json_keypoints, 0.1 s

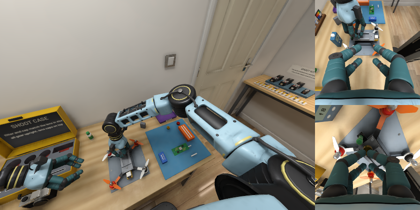R 443 36 889, -9 8 -99, -63 -78 0, 1, tips 19 -11 131, 19 7 129, -19 10 131, -19 -10 131. L 392 193 991, -1 -79 -62, -100 2 0, 26, tips 19 21 131, 19 -21 131, -19 -21 131, -19 21 131. Base. Camera 129 -34 1461, 67 -32 -67, -42 -91 0
{"right": {"points": [454.1, 26.4, 1007.8, 449.6, 44.4, 888.8, 436.3, 28.0, 888.7], "thumb": [18.6, -10.7, 131.3], "index": [18.6, 6.6, 129.3], "middle": [-18.6, 10.1, 130.9], "ring": [-18.6, -10.0, 131.1]}, "left": {"points": [394.1, 287.8, 1064.6, 369.6, 193.7, 990.7, 415.1, 192.7, 990.9], "thumb": [18.6, 20.8, 131.2], "index": [18.6, -20.9, 131.1], "middle": [-18.6, -21.1, 131.1], "ring": [-18.6, 20.8, 131.0]}, "base": [0.0, 0.0, 0.000]}

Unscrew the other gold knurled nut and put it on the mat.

{"right": {"points": [453.7, 25.8, 1012.0, 449.7, 48.9, 893.1, 431.2, 20.2, 893.0], "thumb": [18.1, -11.4, 131.8], "index": [18.6, 19.6, 134.3], "middle": [-18.6, 10.4, 131.0], "ring": [-18.6, -10.4, 131.2]}, "left": {"points": [394.5, 287.7, 1065.0, 370.0, 193.6, 991.0, 415.5, 192.6, 991.2], "thumb": [18.6, 21.0, 131.3], "index": [18.6, -20.6, 131.4], "middle": [-18.6, -20.8, 131.5], "ring": [-18.6, 21.4, 131.2]}, "base": [-0.1, 0.1, 0.000]}
